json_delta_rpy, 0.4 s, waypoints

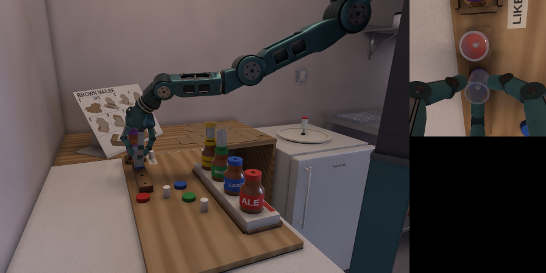R 545 462 1007, 11 5 -99, -88 -47 -12, 30, tips 0 -24 153, 20 11 153, -20 12 153. Base. Camera -162 963 1314, 62 -73 -28, -77 -64 0

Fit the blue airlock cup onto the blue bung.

{"arm": {"position": {"x": -1.9, "y": -0.7, "z": 26.7}, "grip": 0.07, "thumb": {"thumb_x": 0.0, "thumb_y": 22.7, "thumb_z": -10.0}, "index": {"index_x": -22.2, "index_y": -13.1, "index_z": -14.1}, "middle": {"middle_x": 26.4, "middle_y": -15.2, "middle_z": -16.2}}}
